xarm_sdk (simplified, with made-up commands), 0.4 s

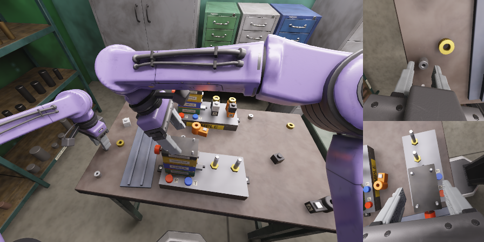R 368 38 219, -2 -46 -89, -100 6 -1, 71. L 437 345 46, -1 0 -100, -34 -94 0, 36. Base. Camera 129 7 551, 67 5 -74, 8 -100 0
right.set_servo_cartesian([367.7, 37.5, 218.6, -179.5, -27.7, -93.7])
right.set_gripper_position(645)
left.set_servo_cartesian([437.4, 345.1, 46.4, 179.8, 0.3, -19.9])
left.set_gripper_position(328)
base.move(0.0, 0.0, 0.0)

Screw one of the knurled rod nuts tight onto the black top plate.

right.set_servo_cartesian([367.9, 37.0, 264.1, -179.5, -27.8, -93.7])
left.set_servo_cartesian([437.4, 345.1, 46.1, 179.9, 0.2, -19.9])
